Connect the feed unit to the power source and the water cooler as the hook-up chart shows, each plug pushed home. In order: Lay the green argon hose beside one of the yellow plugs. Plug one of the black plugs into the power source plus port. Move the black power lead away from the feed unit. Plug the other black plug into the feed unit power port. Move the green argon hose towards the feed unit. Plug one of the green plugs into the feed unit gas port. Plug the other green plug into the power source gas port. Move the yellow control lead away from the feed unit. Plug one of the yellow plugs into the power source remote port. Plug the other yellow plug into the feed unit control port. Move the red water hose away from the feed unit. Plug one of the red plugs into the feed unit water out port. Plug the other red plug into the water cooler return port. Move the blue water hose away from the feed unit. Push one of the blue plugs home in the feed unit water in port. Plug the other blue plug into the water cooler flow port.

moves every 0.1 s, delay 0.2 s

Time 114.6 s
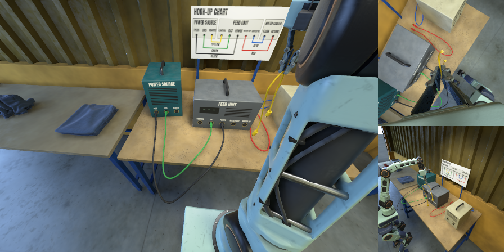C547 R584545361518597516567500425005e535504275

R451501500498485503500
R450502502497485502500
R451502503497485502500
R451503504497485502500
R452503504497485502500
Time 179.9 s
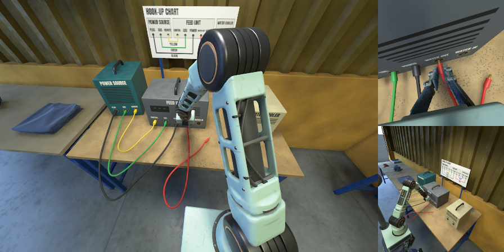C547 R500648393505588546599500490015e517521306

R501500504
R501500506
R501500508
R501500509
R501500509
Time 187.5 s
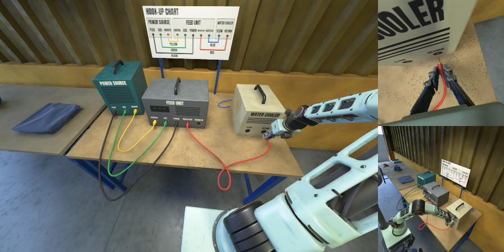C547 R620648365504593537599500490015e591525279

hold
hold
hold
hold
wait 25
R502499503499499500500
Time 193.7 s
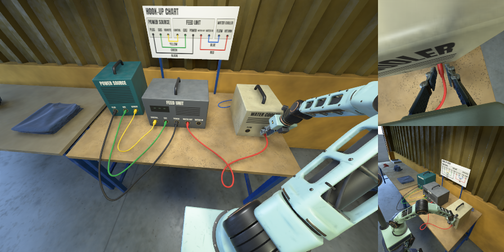C547 R621648373504593535600500491028e592529285

R473476483502500500503
R460482487
R451489492502500500500
R446495497
R445498498502499501500
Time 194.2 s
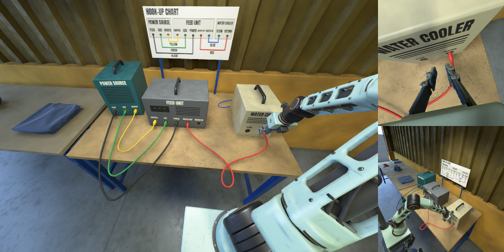C547 R607637366504592538600499490028e582517276

R445500500503499501500
R446501501503500500500
R446501506503500500500
R448501513503499500500
R457501526503499500500
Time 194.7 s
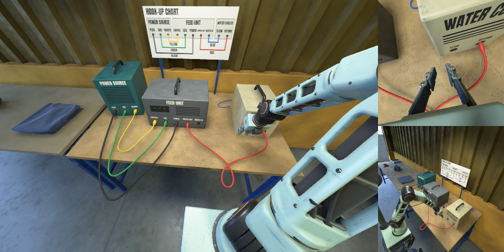C547 R577636366505590543600499490031e564509277

R466501538503500500500
R479503548503500501500
R491502552504500500500
R500502554504500500500
R502502555504499500500
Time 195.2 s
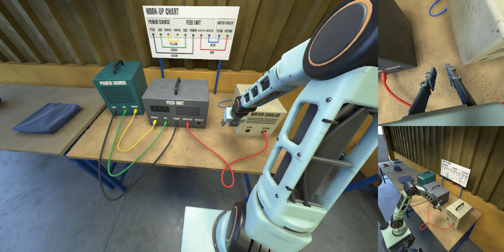C547 R560637385505587549600500491031e552511290

R505502555504499500500
R506501555504500500500
R505501555504500499500
R505502555505500499500
R505502555505500500500
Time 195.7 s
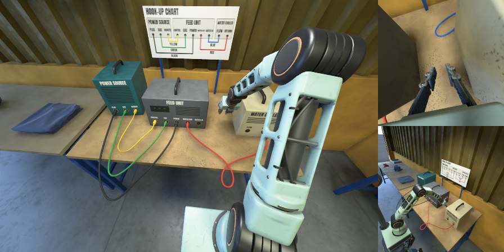C547 R561637415504584554600500491031e554522308

R505501555504500500500
R505502555504500500500
R505503554e506543528
R505505551503500500500
R506507546504500499500
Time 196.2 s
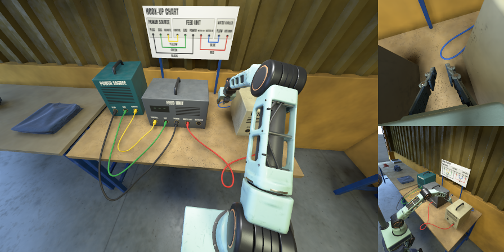C547 R564639445505581558600500492031e556540324

R504513534
R504518521502500500500
R504512510
R503504503
hold
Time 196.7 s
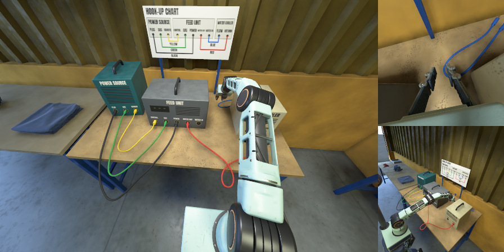C547 R565645463505580560600500492031e556564336

hold
hold
hold
R501512501500499500500
R501524502500498500500
R501530501
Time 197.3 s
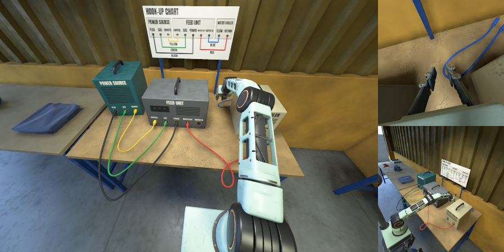C547 R566645463505579561600500492031e556565337

R500527500
R500520500
R500515500
R500508500
hold
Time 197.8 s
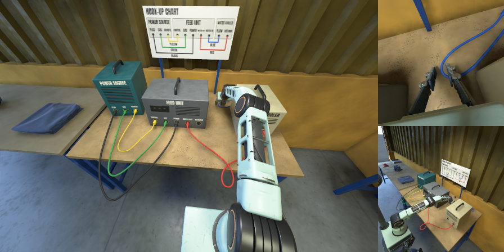C547 R566658464504579561600500494031e557574339

hold
R500503500500500500490
R500503500500500500490
R500503500499500500490
R499503500499500500476
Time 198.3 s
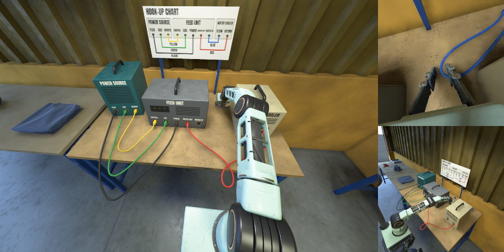C547 R567660464504578562600500494028e557574339

hold
R500502499
hold
hold
hold
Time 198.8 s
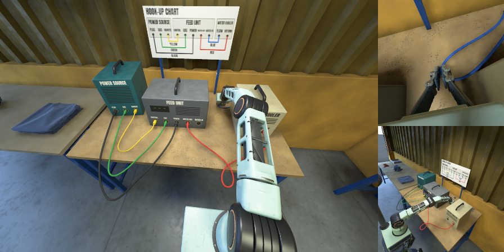C547 R566660464504579561600500494007e556575339

hold
R500491498500500500500
R499479496
R498466496
R497462495
R496459494
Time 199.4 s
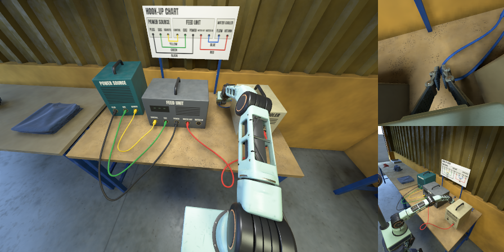C547 R566654463504579562600500494007e557570338

R495457492
R494455492
R494457492
R494458492499498501500
R494458490498496500500
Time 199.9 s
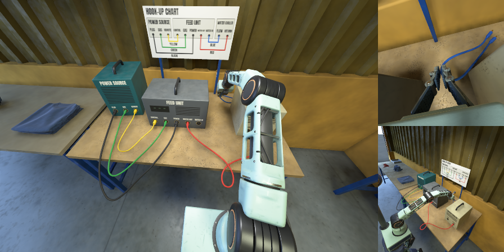C547 R563631459504578562600500494007e556554332

R496458488497493500500
R496458486496490500500
R497459483495488500500
R498462480494486500500
R498466475493485499500
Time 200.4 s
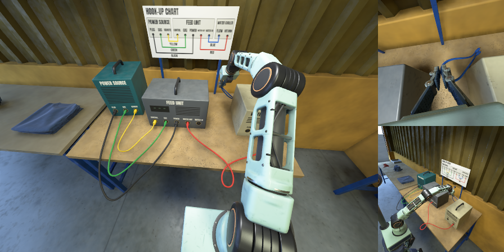C547 R560609452497581558600499506007e557543325

R497471469493484499500
R496476463494483499500e515485482
R498482459494483498500
R498487458494484498500
R496490457493484498500
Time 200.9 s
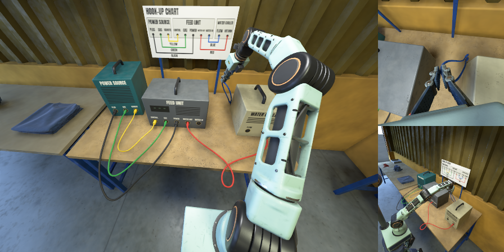C547 R558592436484587546594499535007e563535318

R497493456494485497500
R497495456495487497500
R497495455496490498500
R496496456496493499500
R497497454496497498500
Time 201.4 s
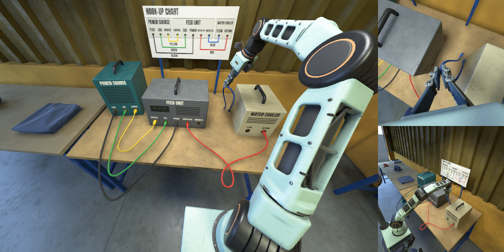C547 R556588413478592533581499558007e567524304

R496499454495500497500
R495499452492503495500
R495499452489504492500
R494500453487505491500
R492502454486506491500
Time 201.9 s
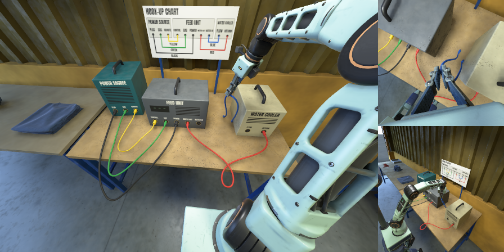C547 R554586387483596524581500559007e561511285

R491506455488505493500
R487511456490504494500
R482517461
R477523468
R474528477499500500500
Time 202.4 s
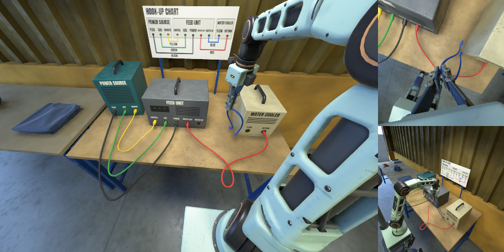C547 R547590363497600506585500552007e548505275

R471531483
R469533487
R469533489
R469532489
R469533489e505502512
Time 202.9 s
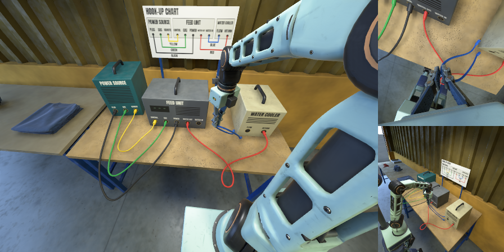C547 R532606353498600504585500552007e542503269

R469532490
R470532490
R469532490
R469533490
R469533490
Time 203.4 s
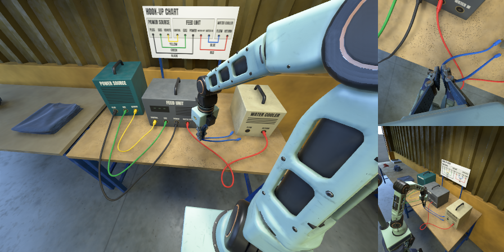C547 R515625348498600504585500552007e543505276

R469533490
R470533490
R472532490
R475529491
R478525492
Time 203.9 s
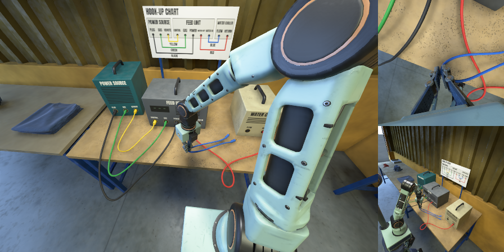C547 R497645342498600504585500552007e539511294

R482520494
R486515495
R492509497
hold
hold
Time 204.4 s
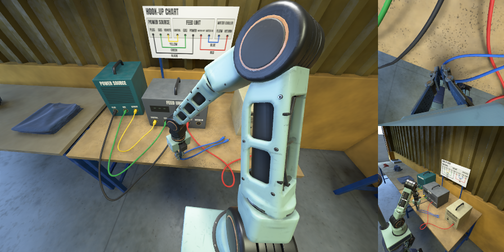C547 R488655339498600504585500552007e532516302

hold
R500500500500500500525
hold
hold
hold
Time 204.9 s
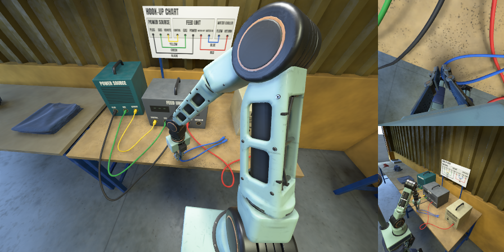C547 R488655339497600505586500552014e532516302

hold
hold
R500498500
R500491500
R500482500
R500472500
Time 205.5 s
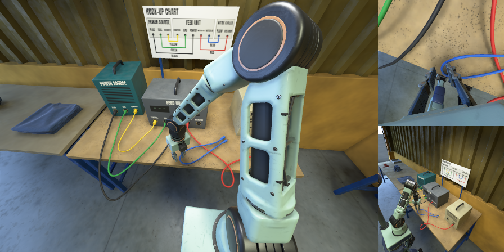C547 R488654339497600504586500552032e532516302

R500465501500500500495
R503468502
R507474504500502500500
R518480510501508501500
R528485515502513501500
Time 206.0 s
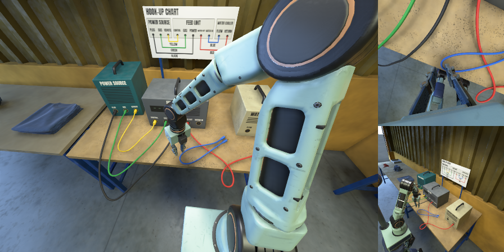C547 R489639340497600505586500552027e535510291

R533492518503516502500
R533497518504518502500
R531500517504519501500
R529502516504519500500
R528502515504518500500
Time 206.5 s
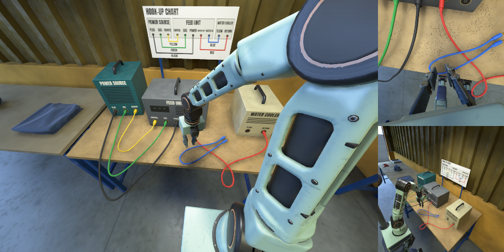C547 R504633348496599511596501526027e539506282

R527502514505518500500
R527502514505518499500
R525502513504518499500e503501501
R525502514504518499500
R525502514505518499500
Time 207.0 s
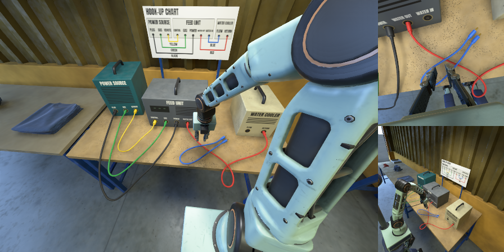C547 R519634355502598519600500492027e540506281

R525503514505518499500
R525504514504518498500
R526504515504518497500
R527505515504518497500
R528506516504518498500
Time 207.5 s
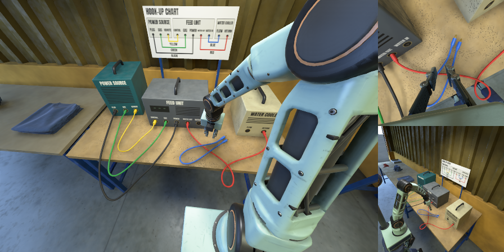C547 R533636363511596525591500459027e540507284

R529509517504518497500
R530513517504518497500
R528518516504516497500
R522523512503511497500
R512524507501506498500
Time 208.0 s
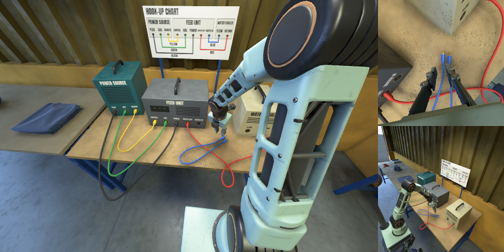C547 R549641371524594525572500431027e539511293

R504515503
hold
hold
hold
R507503506501505499496
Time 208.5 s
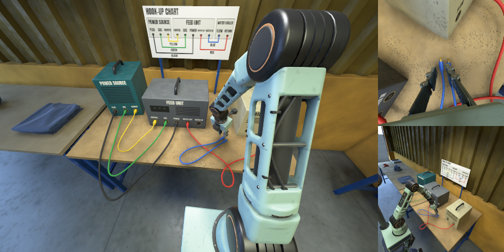C547 R554649374528593524566500425027e537516302

R515507512502509498500
R517509515502510497500e497512517
R516508513503509497500e496511516
R510509508502506498500e496509512
R503511503e496508509
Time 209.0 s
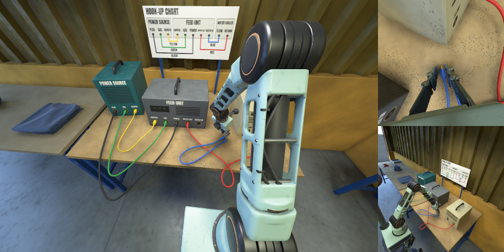C547 R560652379534591523556500417023e536519307

R500513500e495507508
R499513499e495506508
R500512499e496506507
R500509499e496505505
R494505496e494502501
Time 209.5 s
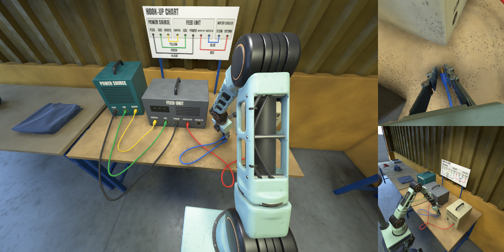C547 R561658380536591522553500415023e534524312

R488501493e492498497
R486500491e491497496
R487500492e492497496
R492501494e495499498
R498501497e498500499
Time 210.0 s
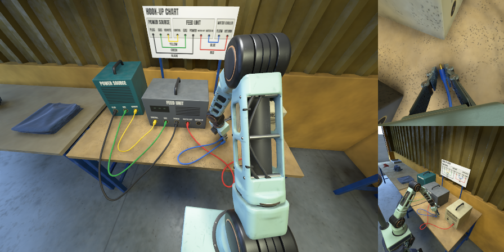C547 R557660377536591523554500416023e531524313

hold
hold
hold
R500501500500500500477
hold
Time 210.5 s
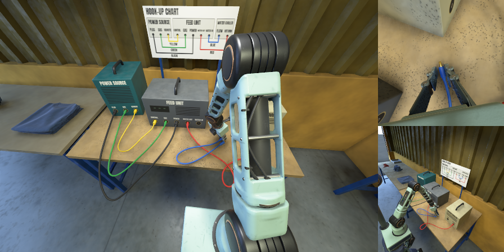C547 R556660376536591523554500416023e529523312

hold
hold
hold
hold
hold
